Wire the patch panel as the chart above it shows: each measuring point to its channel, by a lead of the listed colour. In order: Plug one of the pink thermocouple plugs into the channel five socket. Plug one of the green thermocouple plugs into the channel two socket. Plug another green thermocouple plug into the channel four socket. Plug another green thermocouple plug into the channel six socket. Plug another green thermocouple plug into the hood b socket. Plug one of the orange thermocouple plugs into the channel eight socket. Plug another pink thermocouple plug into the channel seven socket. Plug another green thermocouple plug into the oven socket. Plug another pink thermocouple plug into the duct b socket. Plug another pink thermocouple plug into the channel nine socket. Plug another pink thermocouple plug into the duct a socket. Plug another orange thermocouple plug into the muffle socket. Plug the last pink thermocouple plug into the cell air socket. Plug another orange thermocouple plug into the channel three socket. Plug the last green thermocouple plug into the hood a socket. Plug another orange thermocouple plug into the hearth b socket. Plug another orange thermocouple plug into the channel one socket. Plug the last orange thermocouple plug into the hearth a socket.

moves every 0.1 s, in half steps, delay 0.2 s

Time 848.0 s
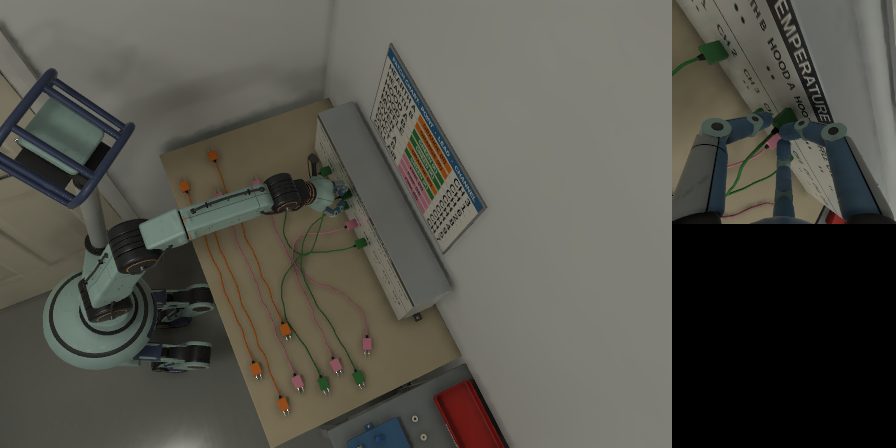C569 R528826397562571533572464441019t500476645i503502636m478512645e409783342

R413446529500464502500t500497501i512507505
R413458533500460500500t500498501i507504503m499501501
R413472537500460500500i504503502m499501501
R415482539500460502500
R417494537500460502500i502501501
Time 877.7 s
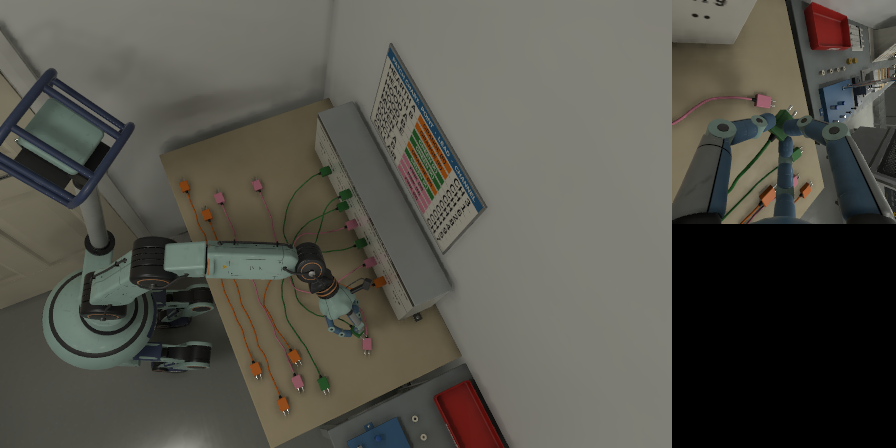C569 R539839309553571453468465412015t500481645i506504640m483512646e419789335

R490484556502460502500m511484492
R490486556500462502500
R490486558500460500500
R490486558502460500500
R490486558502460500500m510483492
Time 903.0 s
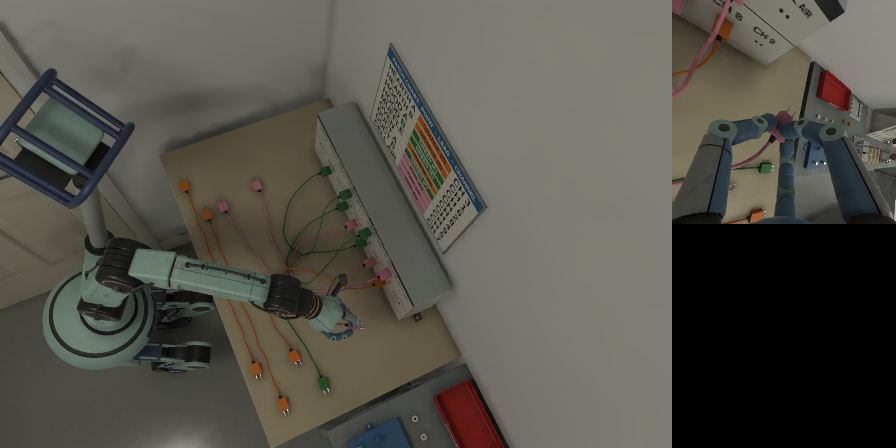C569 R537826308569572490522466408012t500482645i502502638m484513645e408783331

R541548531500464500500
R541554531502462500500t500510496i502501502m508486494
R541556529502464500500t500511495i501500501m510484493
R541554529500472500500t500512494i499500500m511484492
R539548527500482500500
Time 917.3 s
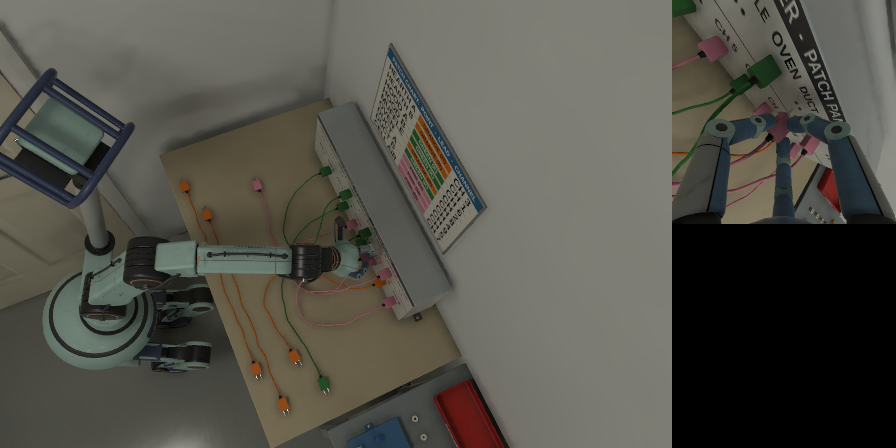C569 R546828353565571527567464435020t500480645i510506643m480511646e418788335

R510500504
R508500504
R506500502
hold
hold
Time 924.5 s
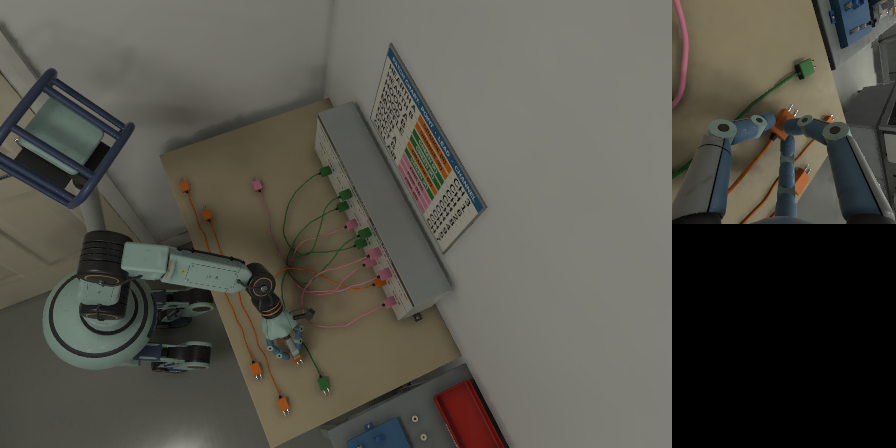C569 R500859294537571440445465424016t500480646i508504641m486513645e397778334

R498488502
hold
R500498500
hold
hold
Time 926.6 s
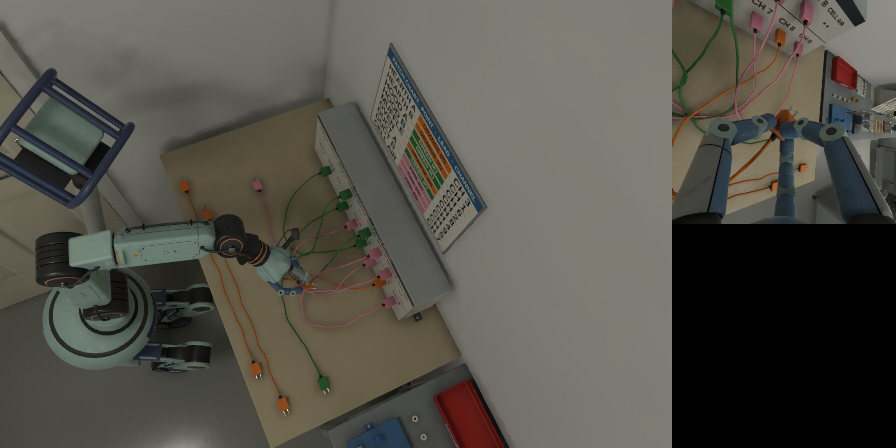C569 R505820335567571480508466406012t500481645i503502638m485513646e378774331

R535502579502460500500
R539508579502460500500m512483491
R543514581502460500500
R549524584502460500500
R555530582504464500500
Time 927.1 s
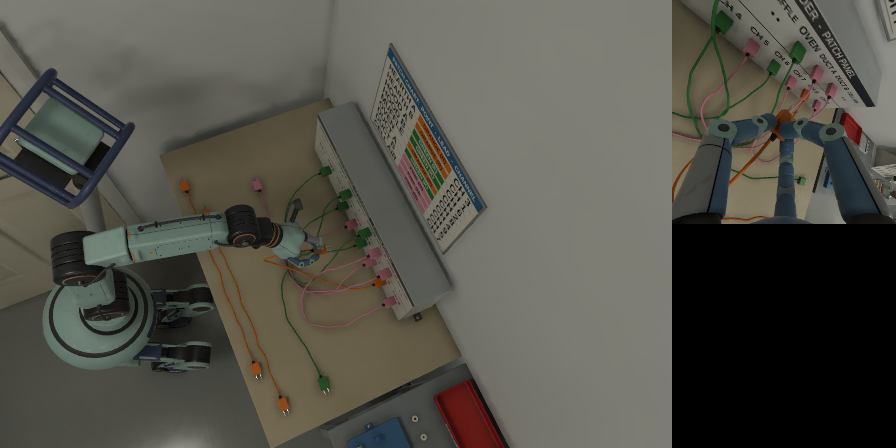C569 R514819357570572507541468415012t500481645i502501638m485513646e386775333

R556532572504472500500m511482491
R554530558502480500500
R543522539
R533514525
R516504511t501511495i503501502m508483493
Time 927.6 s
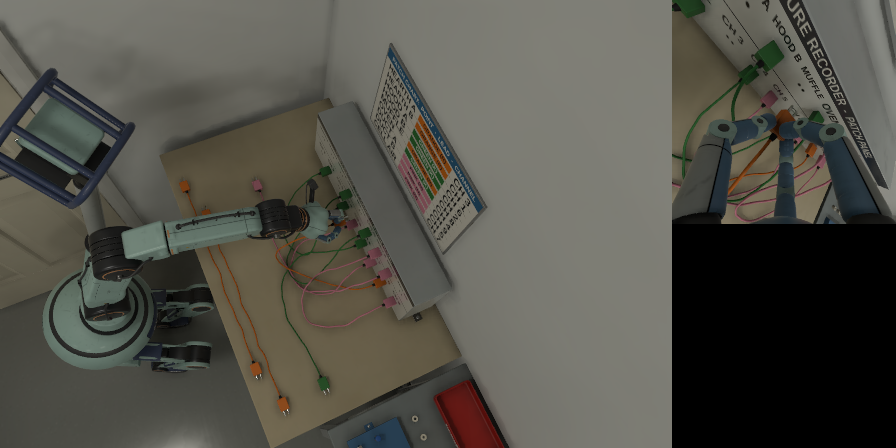C569 R528826377564572527564469429012t500481645i502501638m484513646e404781338

Rt501507497i508504505m503488497
Rt501505498i509505505m502490498
hold
Ri503502501
R500500500m506493496
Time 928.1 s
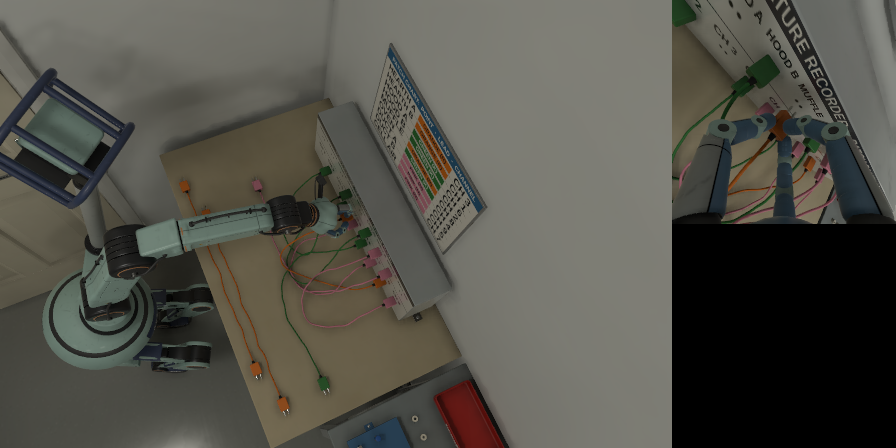C569 R532828381564572528565469430018t500480646i508504642m481511647e408783339

hold
R504500504494496494500
R510498508490494490500
R512500508492496494500
R512500506
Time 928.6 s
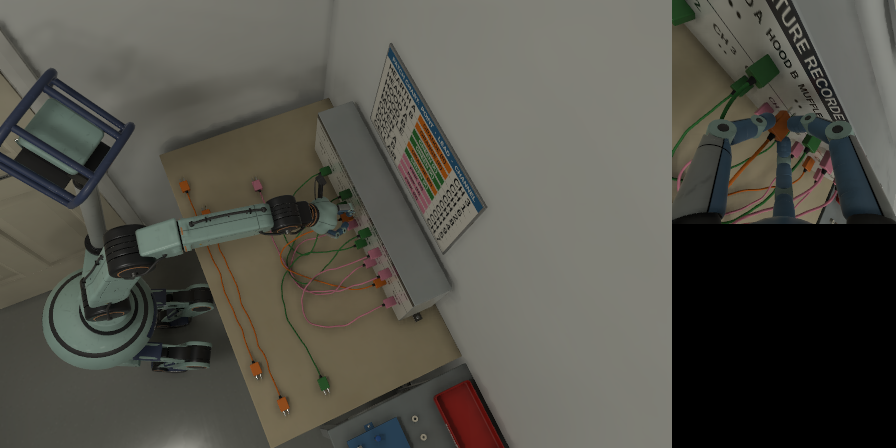C569 R533827381565571527565467431020t500480646i511506643m481511647e408783339

R510500504
R508502504
hold
R502500502m507493497
hold
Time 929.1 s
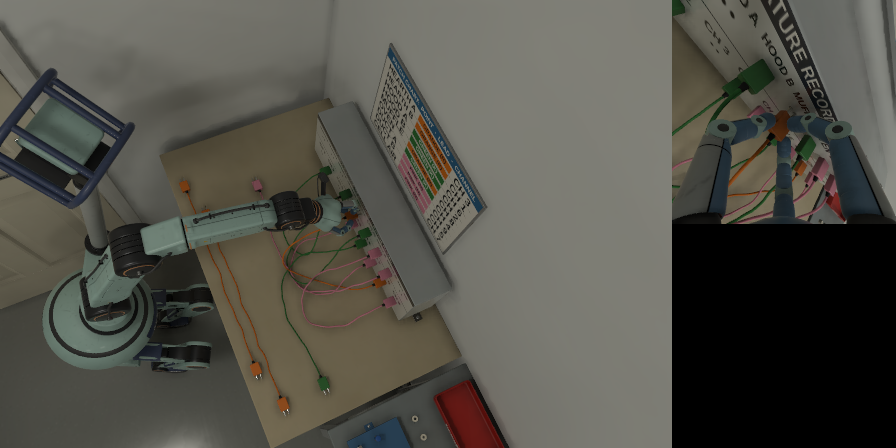C569 R536827382566570526565463434020t500480646i511506643m481511646e411784341

hold
R506502502500498500500t501507497i498499499m509492496
R512502504502496502500t500512495i493496496m515489492
R516504507502496502500t500515493i489494493m519487489
R520506509502496502500t500518491i487493492m522485486
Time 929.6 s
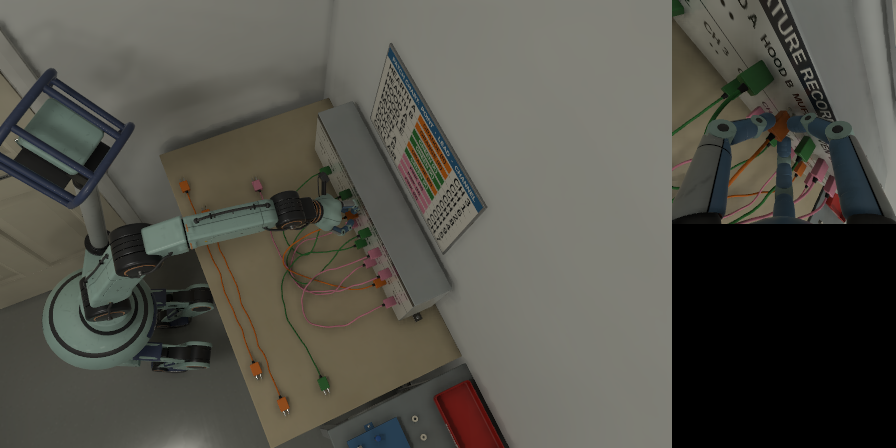C569 R536827382566570526566463434020t500480646i511506643m481511647e411784341

R520506509t500520489i489494492m525482483
R522508511t500522487i491495493m527480480
Rt500524486i492495494m530478478
R516506507i491495493m533479475
Rt500524486i492495494
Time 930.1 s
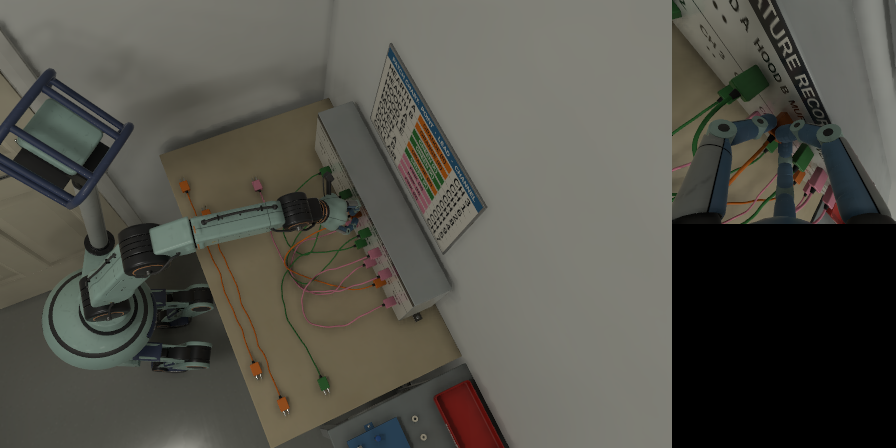C569 R539828384564571529568465435011t500482645i498499634m483512645e416787342

hold
R514506506t500519490i494497496m525483483
R508504504t500507497i498499499m509494496
R502502500t500499500i501501500m499500500
R498500498t500497500i503502501m497501500
R494500496t500495500i505503501m496502500
R486500492t500493501i516509508m494501500
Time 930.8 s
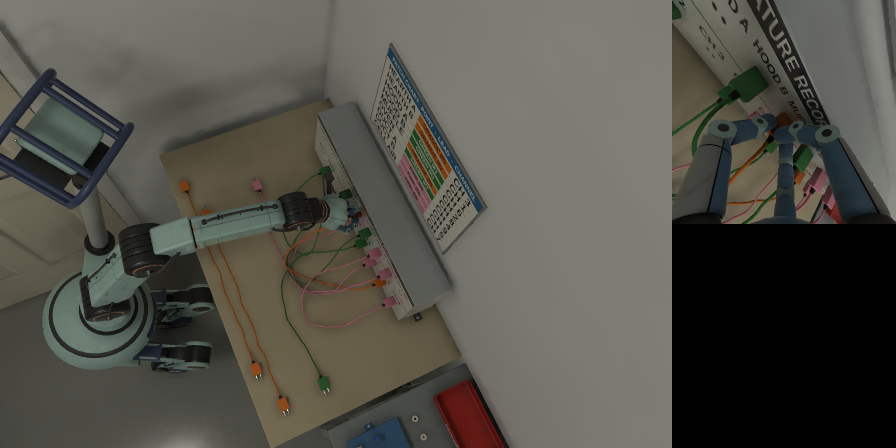C569 R539828384564571529568465435013t500481645i497498634m482513646e415786342

R478494491500498500500t500493502i519511510
R464474491500494500500t500497501i518510509m497499500
R452454496500490500500i512507506m499499501
R444442506500478500500i508504503
R442440516500466500500
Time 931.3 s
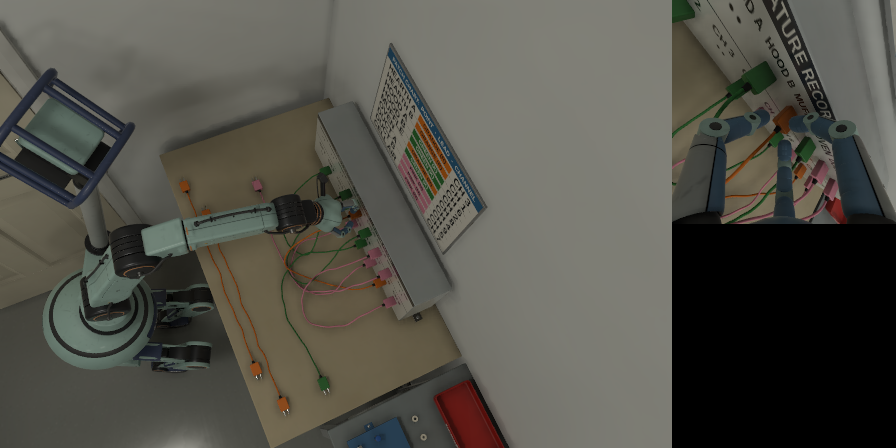C569 R534826382564571530569465437033t500473646i515509643m476514646e410783340

R441448522500462500500t500499500
R439458526500460502500
R439472530500458502500i501501501
R439484532500458502500
R439496532500460500500
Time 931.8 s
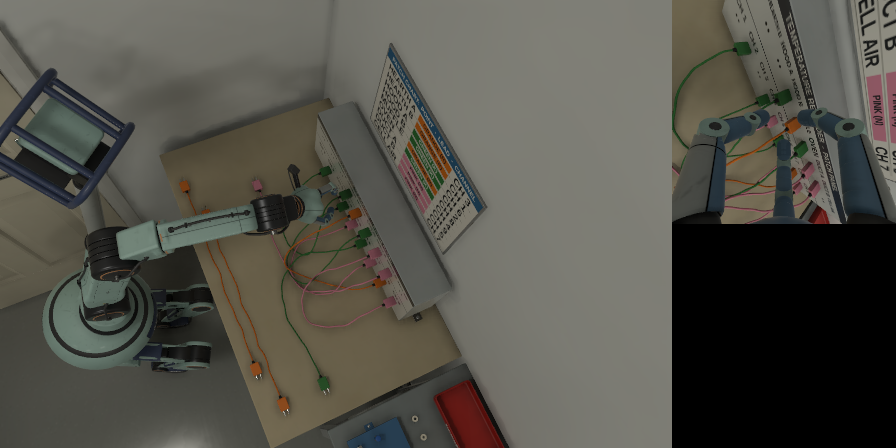C569 R518812387553571547584464458038t500472646i523513646m476514647e401779337

R441508532500460500500
R445518532500460502500
R447524530500458502500
R451532530500458502500
R453538528500460502500
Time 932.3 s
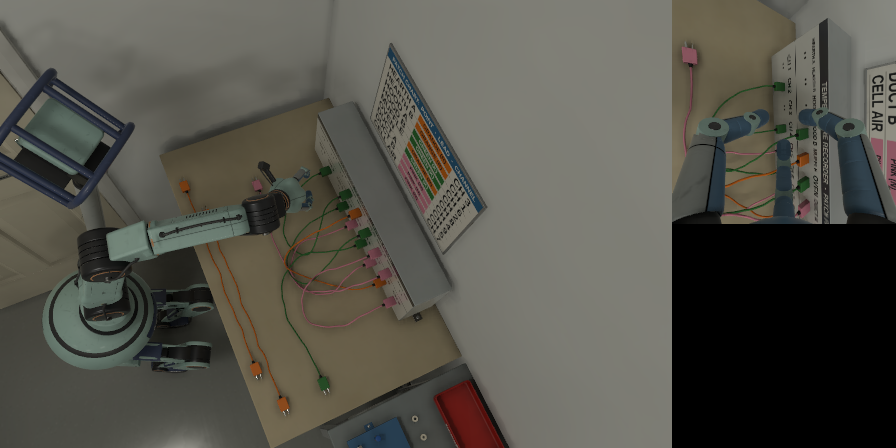C569 R501811396533571562593464492039t500472646i524514647m476514647e397778336

R457542525500460502500
R459544525500460502500
R461550523500460500500
R463554521500462500500
R465560521500460502500
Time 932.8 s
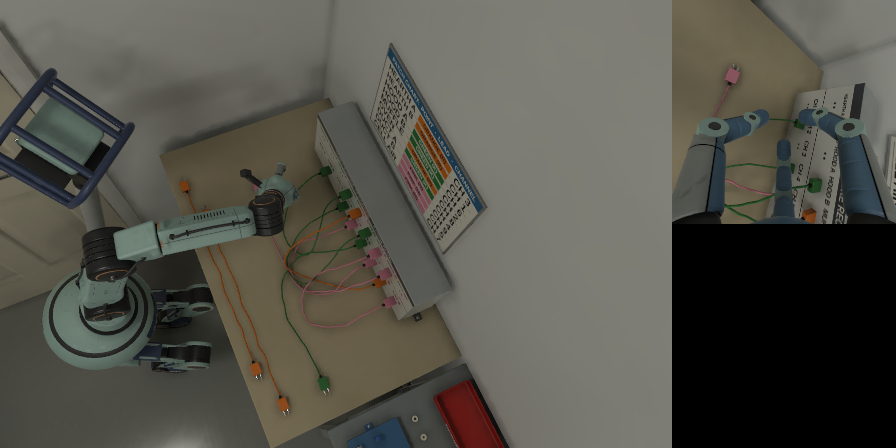C569 R488821404507571570590465527039t500472646i524514647m476514647e400779337

R467564521500460502500
R471568521500462500500
R469576519500462500500
R473578517500468502500
R478572513500476502500
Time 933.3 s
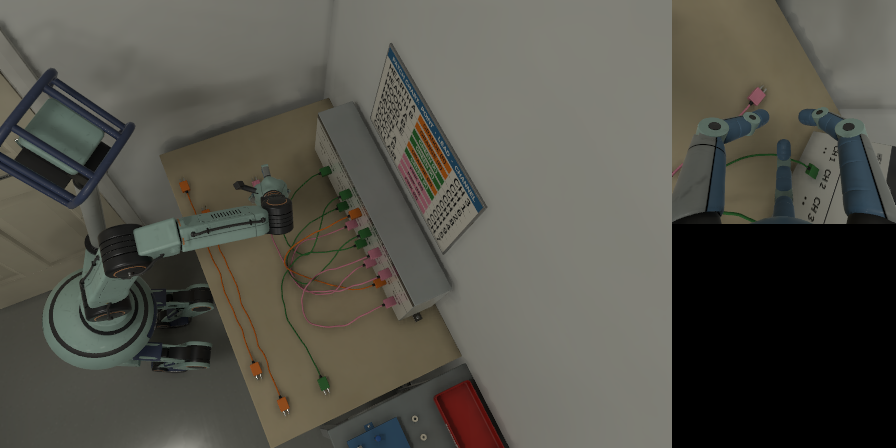C569 R478838410482571568574464557039t500472646i524514647m476514647e407782340

R484560509
R492544506498496500500
R496524502
hold
hold
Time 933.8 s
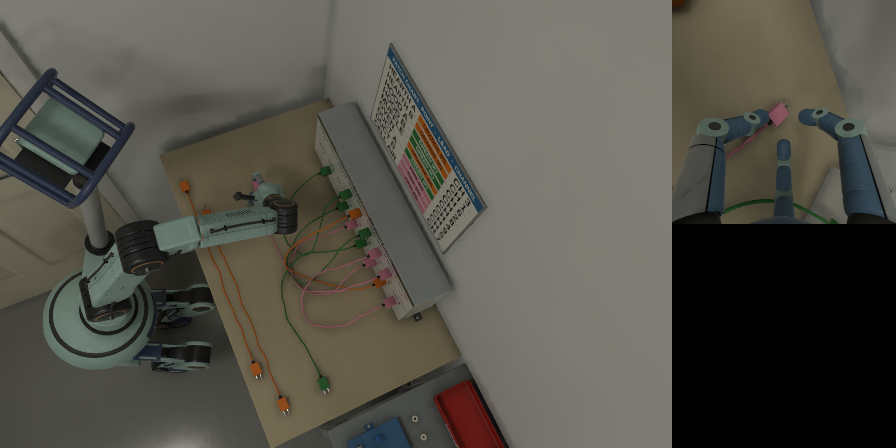C569 R472856413469571563563465570039t500472646i524514647m476514647e414786343

hold
R494506512
R491512524
R489520526
R493524518
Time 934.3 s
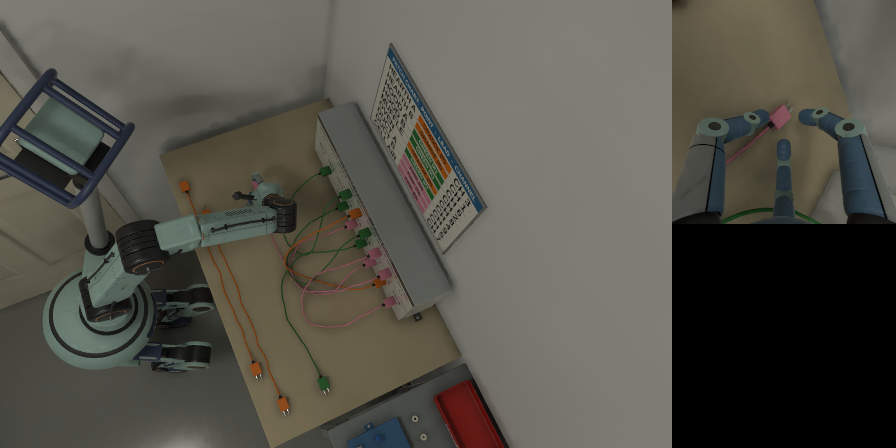C569 R471857414469571563563466570039t500472646i524514647m476514647e414786343

R496524510
R496520506
R498516502
R500510500
R502510500t500499501
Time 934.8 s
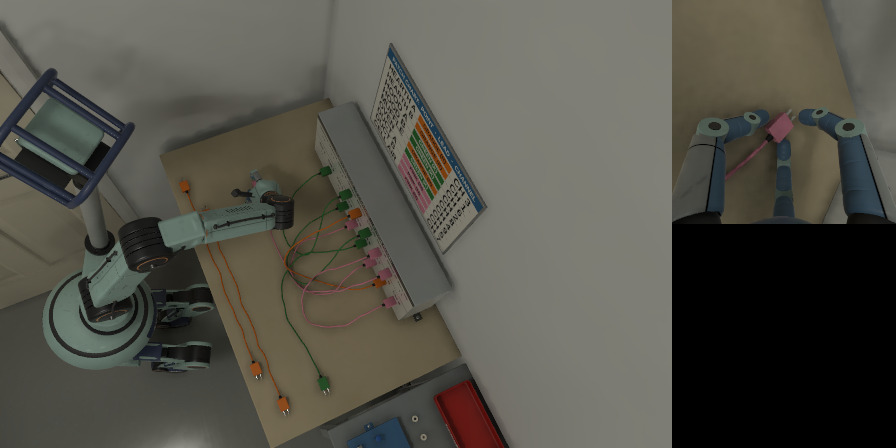C569 R470863418469571563563466570039t500473646i524514647m476514647e415787345

Rt500509501i489494500m510493500
hold
R500504502t500509501i488493499m510493500
R500496502t500499499i497498497m503495497
R500486502t500505496i493496494m510490492
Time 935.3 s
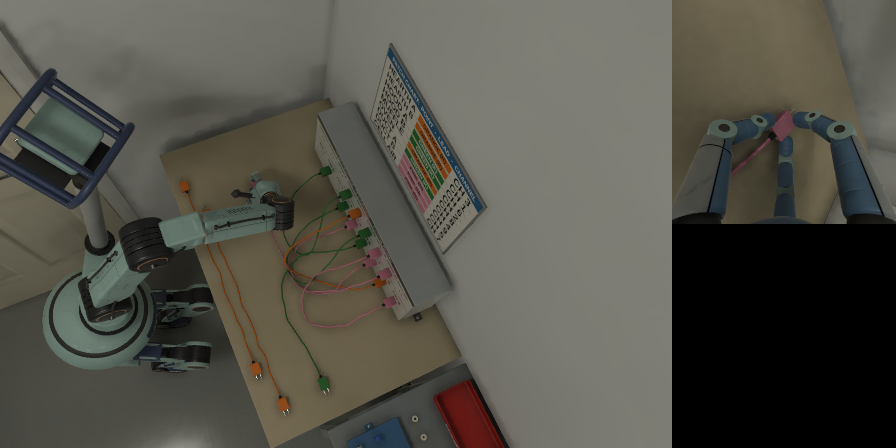C569 R470864418469571563563466570023t500481646i516509647m483513648e416787345

R500478500t500510494i490494492m514487489
R500474498t500507497i497498498m506493496
R502472496t500506497i503501501m501493498
R502472496m499492499
R502474496m500491498
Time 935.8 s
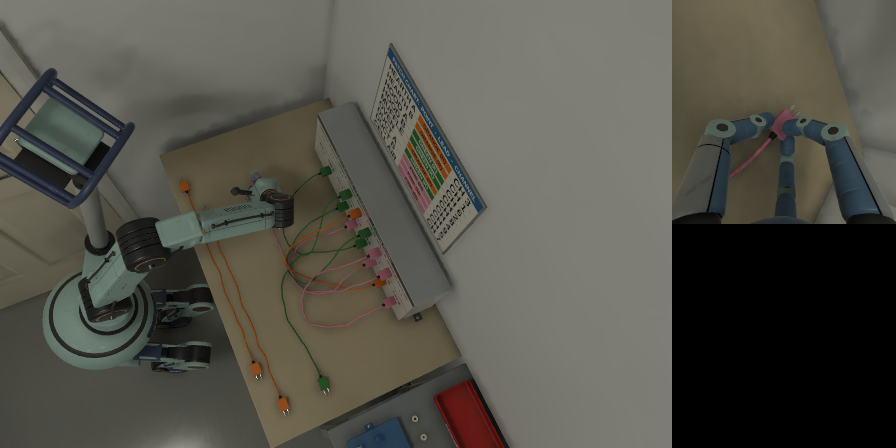C569 R470859418469571563563466570015t500479646i506504641m487513645e414786345

R502482498t500505498i501501501m503492498
hold
hold
hold
R508474486
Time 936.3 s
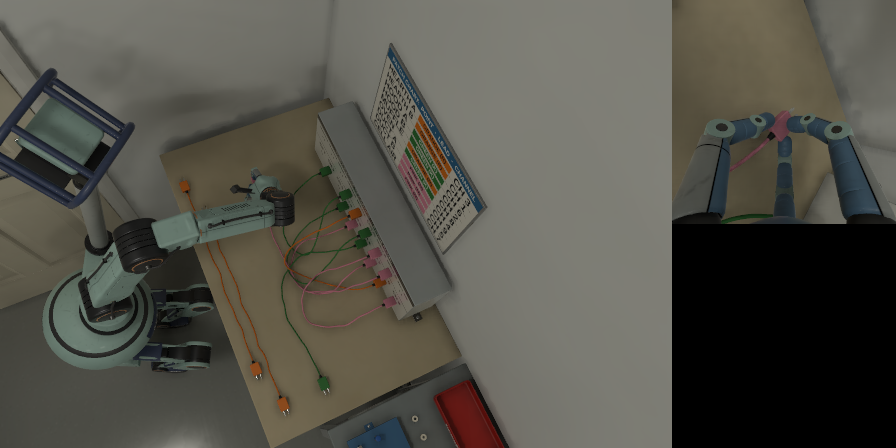C569 R470854417469571563563466570020t500480645i511506643m482512646e413785344

R517446471502502500500
R528432451500514498500
R536432437500526500500i499499499m507492496
R544432425500532500500m506493497
R547440420500534500500m506492496
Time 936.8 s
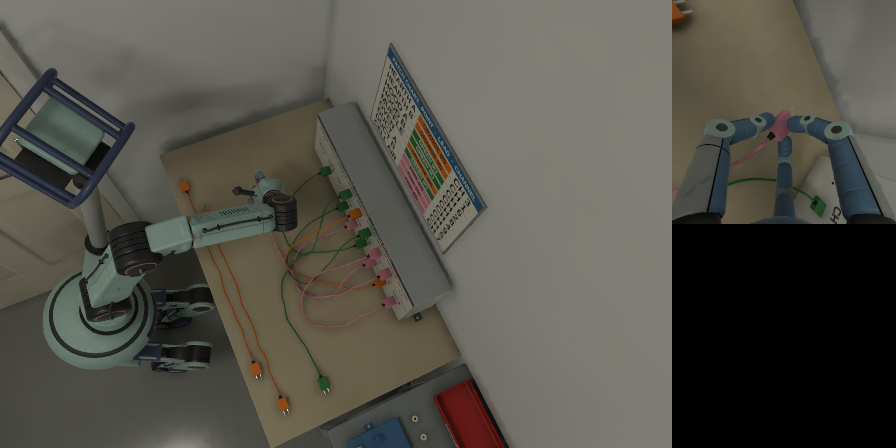C569 R475843409474571565568465565020t500480645i511506643m482512646e411784342

R549448416498536500500t500507497i498499499m508491495
R549454416498538500500t500508497i496498498m510490494
R549460418500540500500t500510496i495497497m511489493
R549466418500540500500t500512495i494497497m513488492
R549472420498538498500t500513494i494497496m514486491
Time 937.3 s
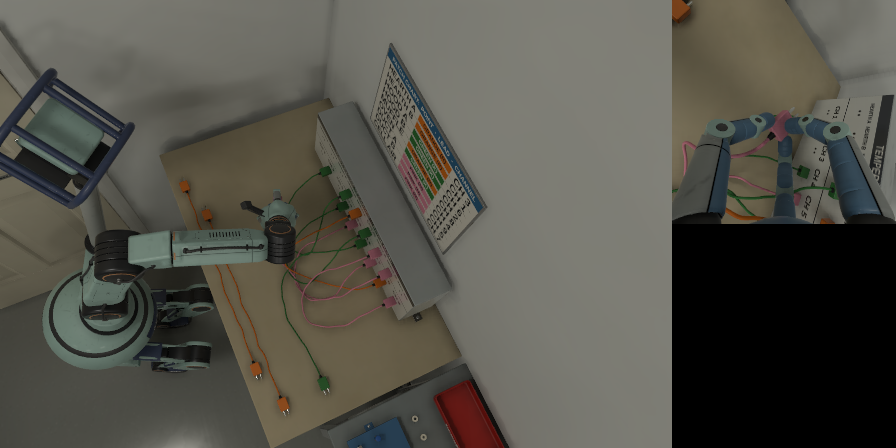C569 R488828387497571570585465539017t500480645i508504641m483512646e404781336

R551476422498538498500
R551478420500540500500i498499499m512485491
R551484422500540500500i500500501m511484492
R553488422498538500500
R555490422498538500500
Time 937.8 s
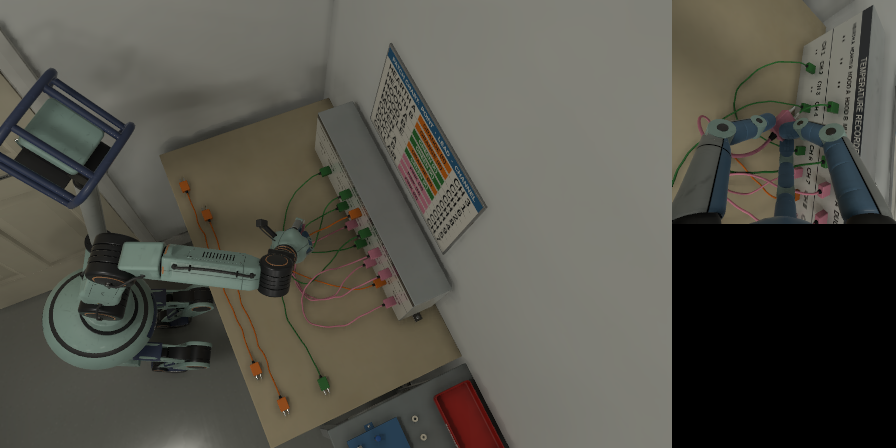C569 R502821365522571567594465506011t500481645i502501638m485513645e402780333

R557496422498540500500
R559498420498542498500
R563504420498540498500m511483491
R567510422500538500500
R576516425500538500500
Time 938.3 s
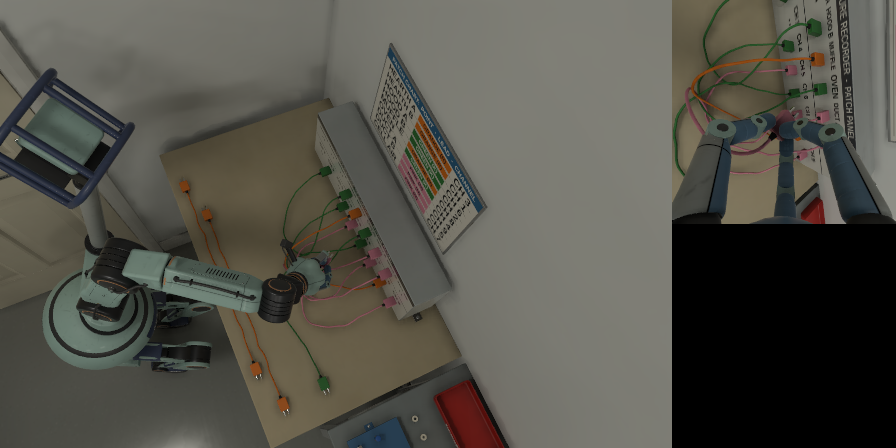C569 R518819343545572553589465472012t500481645i502501639m485513646e406781331

R582522429498538498500
R588526445498536498500i500499499m510482491
R595530461498532500500
R591528483498522500500
R582520503500512498500
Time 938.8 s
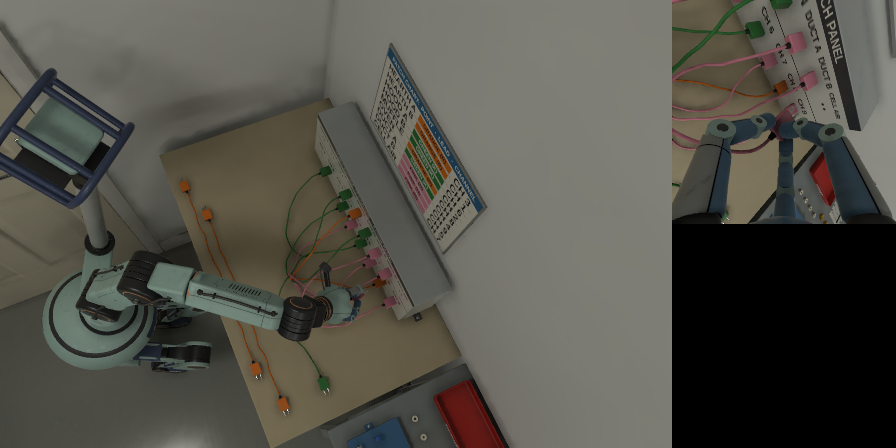C569 R540824324559572535575466444012t500480645i502501638m484512646e418788326

R560510514
R543506515
R520502509t501510495i502502502m507484494
R508500504t501506498i507505505m502489497
Rt501505498i509506505m501491498
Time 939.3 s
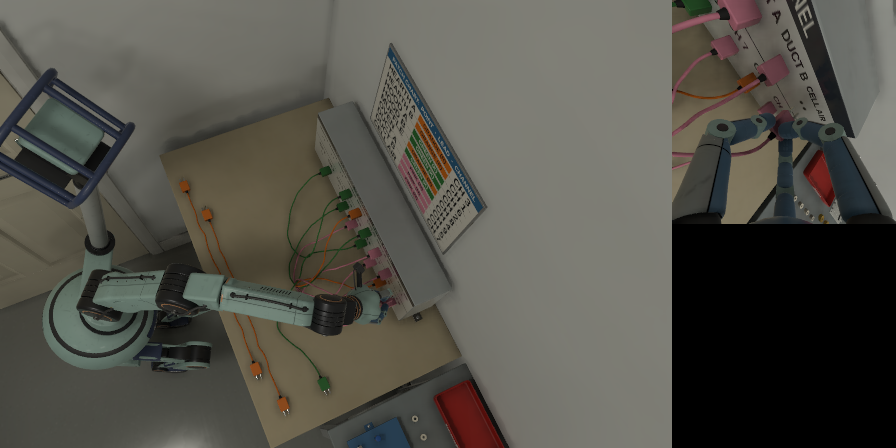C569 R557828324562573530571465438012t500480645i502501638m484512646e435802323

R500500500m504493497
Ri503502502
Rm507494497
R506498502496498498500
R512498504492496496500
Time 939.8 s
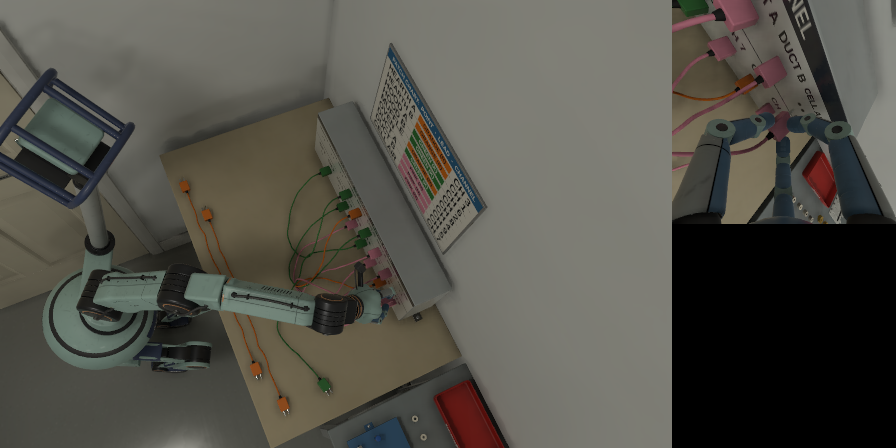C569 R557828324562572530571465438021t500479646i511506643m480510647e436802323

R514498506
R512498504
R510502504498500500500
R508502504
R506500502
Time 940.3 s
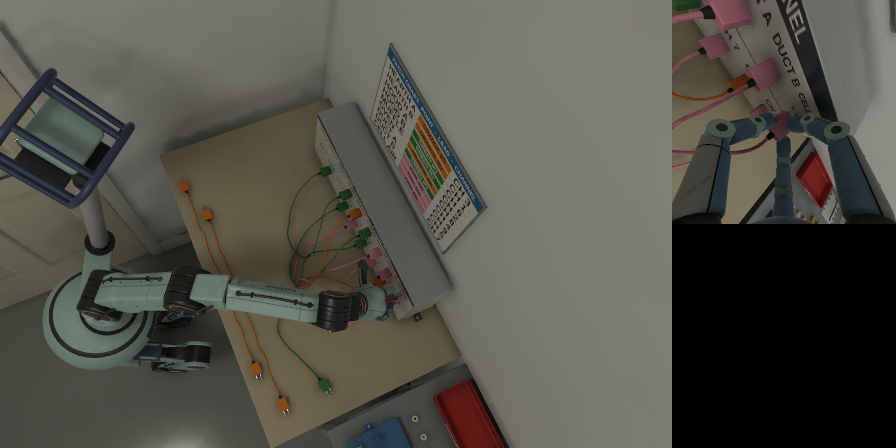C569 R560827325563572529571462441020t500479645i511506644m481511647e439805323

hold
Ri499499499m508494496
Rt500507497i497498498m510493495
Rt500511495i493496495m514490492
R506502502504504500500t500518491i485491490m523485486
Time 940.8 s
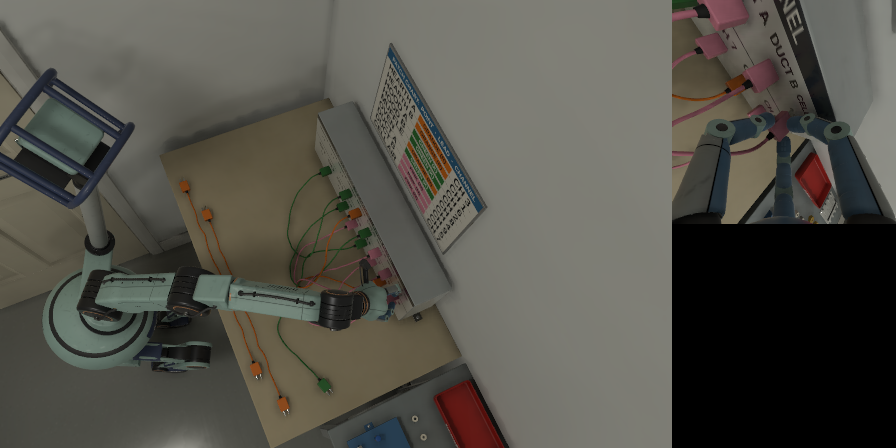C569 R561827326563573528571461441020t500479645i510506643m481511646e440807323

R510502504508508498500t500524486i480488483m531480477
R516504507508508498500t500525485i483490486m531478475
R518504509506506500500i490494493
R520506511i495498498m530477475
R520508511i497499499m530477475
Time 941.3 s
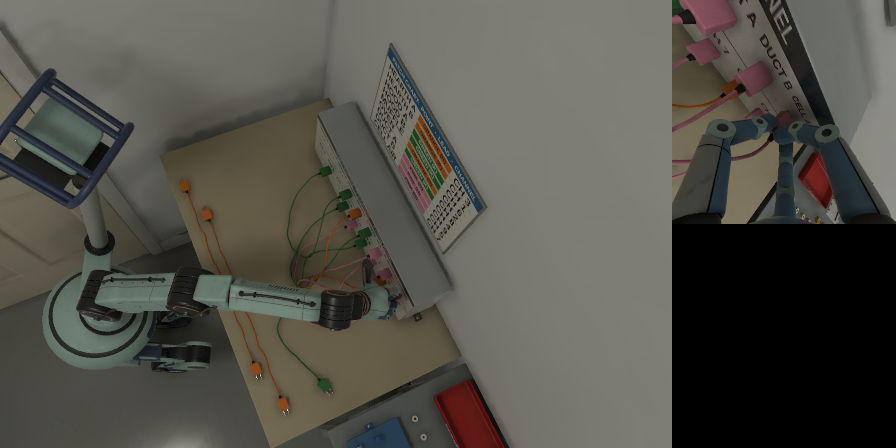C569 R563828326564571528568464436012t500482644i496497632m484512646e440808323

R516506507t500524486i494497496m531479475
R516508507
hold
hold
R508506504t500513494i497499499m518489490
R502504502t500499500i500500501m500500501
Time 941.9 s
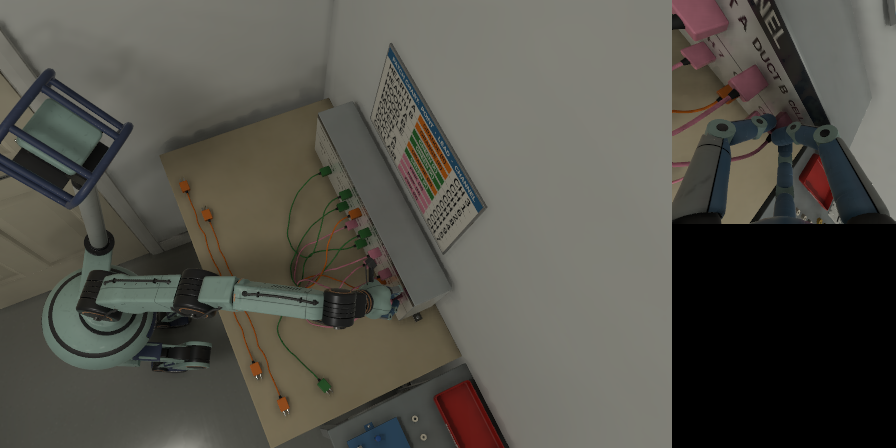C569 R564828327564571528568465435014t500481644i495496631m484511645e443811323

R500502500t500498500i502501500m498501500
R496500498t500496500i504502501m497501500
R488498492t500494500i514508506m495501499
R478494489t500492501i519512510m494501500
R465478481500502500500t500496502i520512511
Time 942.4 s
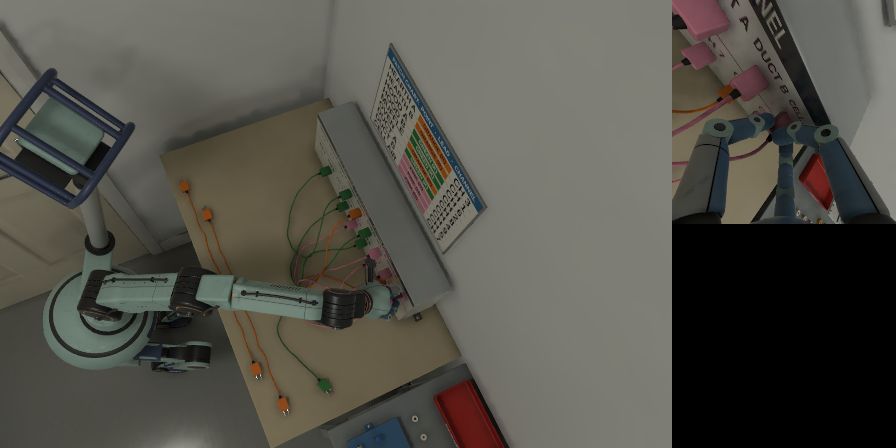C569 R564828327565571529568464435017t500478645i496497632m482514646e441808323

R455460473500508500500i515509509m498500501
R445446464500520500500i510506505
R441442460500530500500
R436448454500536500500i504502501
R438460454500538502500
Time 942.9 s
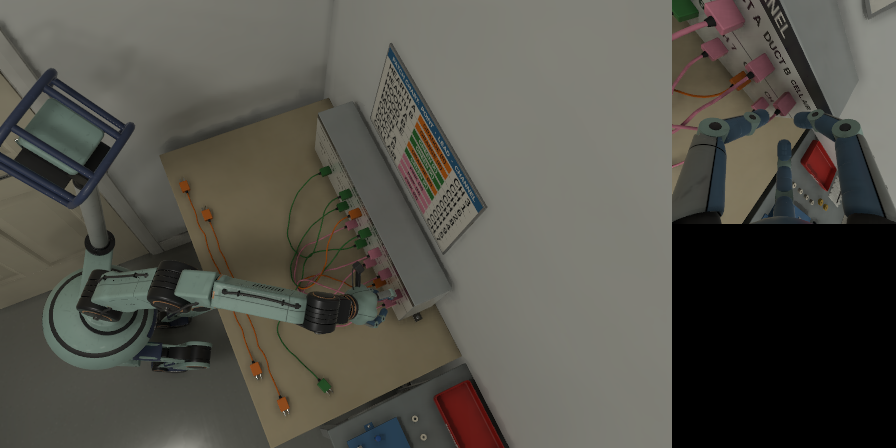C569 R554820320567570524563464431036t500472647i520511645m476514646e429796324

R440470454500538502500
R440480454500538502500
R440490454500538502500
R444498454498536502500
R444504454498538500500
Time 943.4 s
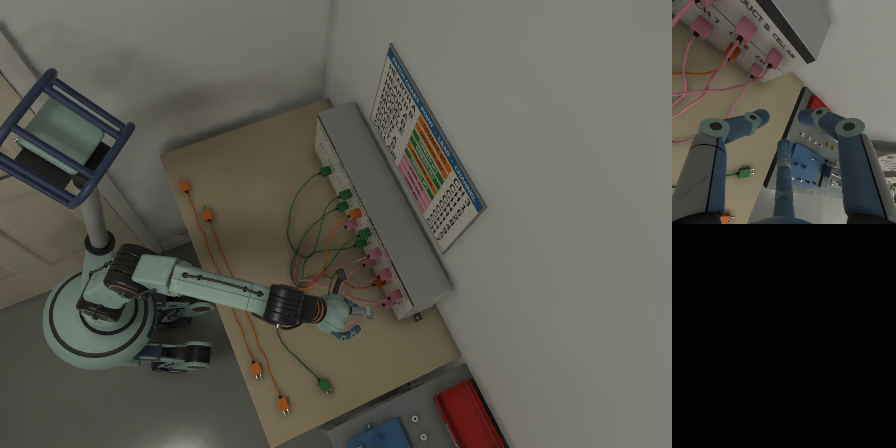C569 R537810307571570501535465413038t500472647i524513646m476514647e410783329

R447510456500538500500
R447518458500538502500
R449526458500538502500
R451530460500538502500
R453534462500538502500
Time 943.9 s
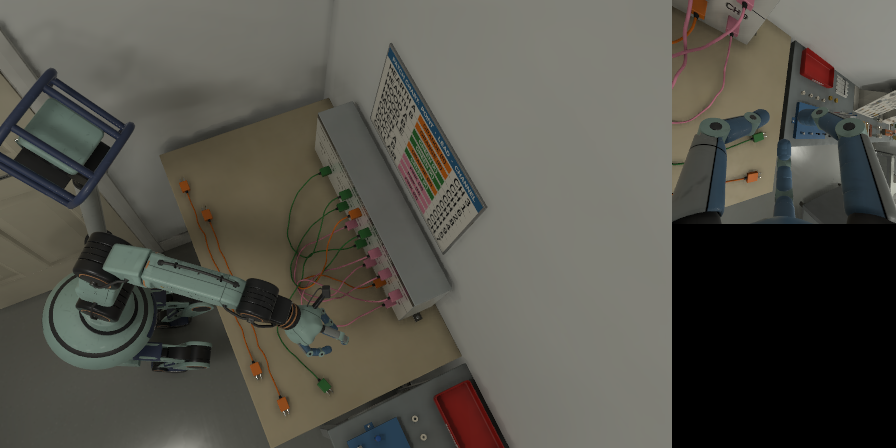C569 R522812295567570477504465406039t500472647i524513646m476514647e397778333

R457540463498538502500
R457544463498538502500
R457548463500538500500
R457554463500538500500
R461558467500538502500
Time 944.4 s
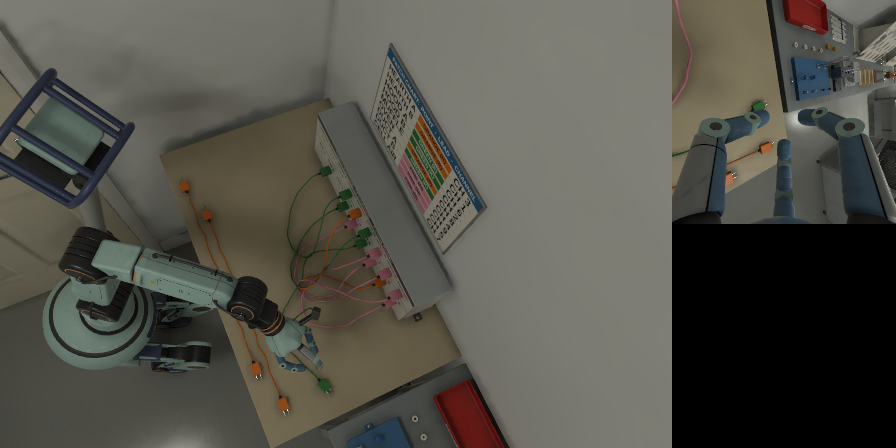C569 R509822284555571455472465411039t500472647i524513646m476514647e390776335

R463566467500538502500
R463574467500538500500
R463578469500536500500
R469576475500528502500
R475574481500518502500
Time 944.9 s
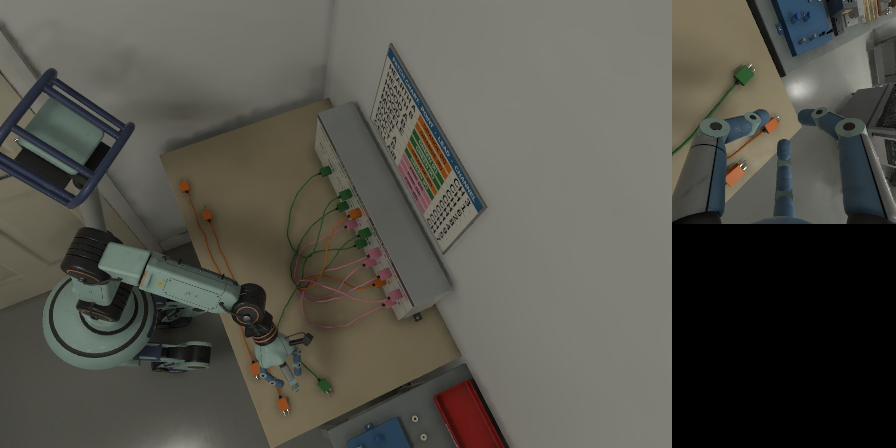C569 R497839274536571439443465426039t500472647i524513646m476514647e392777334

R486558488500508500500
R492540494
R496522496
hold
hold
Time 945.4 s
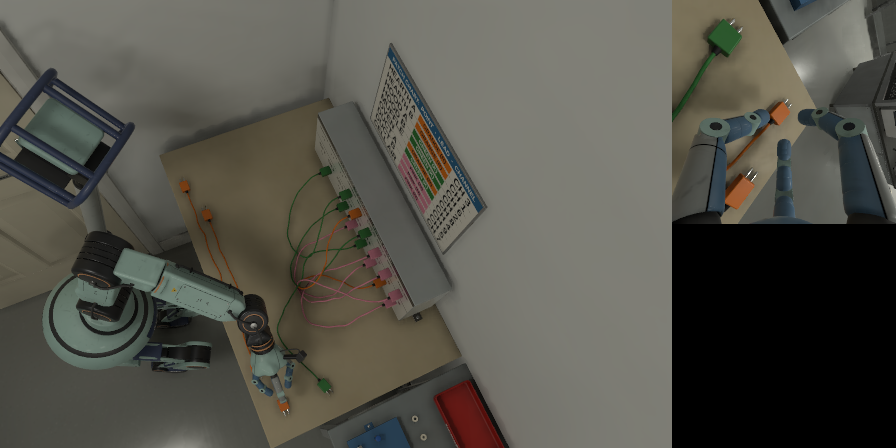C569 R491856269527571435433465435039t500472647i524513646m476514647e397778333

hold
R506504488
R511510474
R511520472
R509526480
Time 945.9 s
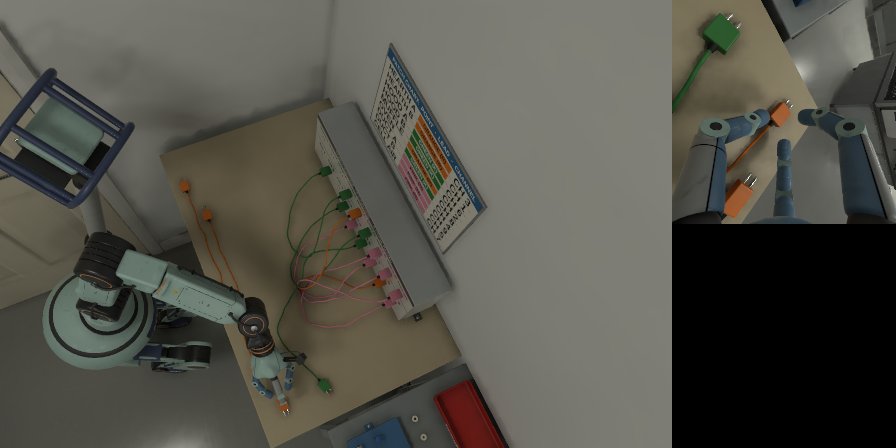C569 R492857267527571435433465435039t500472647i524513646m476514647e398778332

R506524488
R502522494
R500516498
R500512498
hold
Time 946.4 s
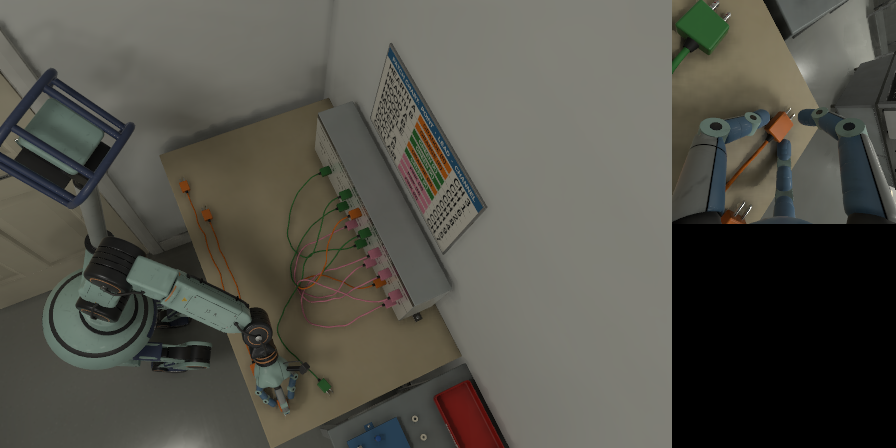C569 R493863263527571435433465435038t500474646i524513646m476514647e403780330

Rt500510501i490495500m509493500
hold
R500504498t500510501i490495500m509493500
R500496500t500501499i498499499m503495498
R500488498t500506495i494496495m511490492
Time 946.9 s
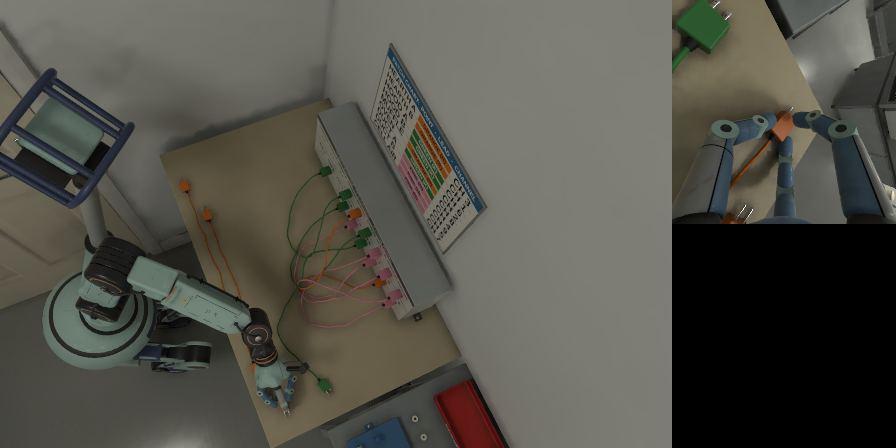C569 R493863263527571435433466434024t500482647i516509647m482513648e403780330

R500478500t500511493i489493492m517486489
R498474502t500508496i495497497m508491495
R498472504t500506497i501501501m503492497
R498472504m501490497
R500474504m502490497
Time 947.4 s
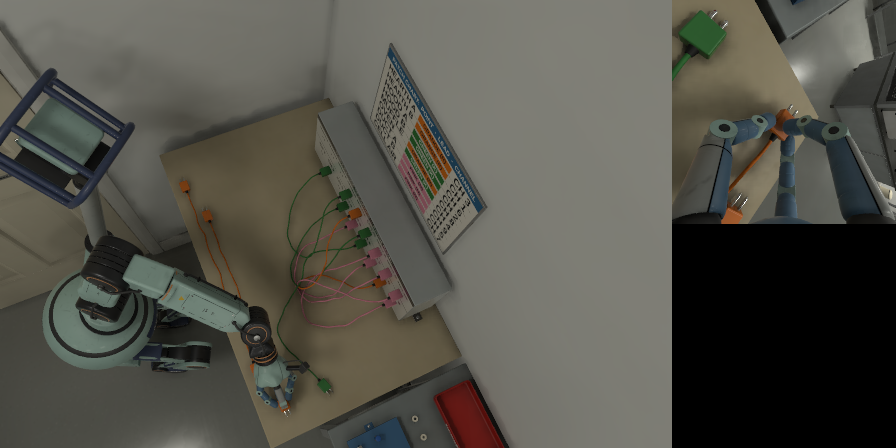C569 R493859263527571435433465435015t500481646i507504641m486514646e401780331

R500484502m504491497
R500494502
R500498500
hold
hold
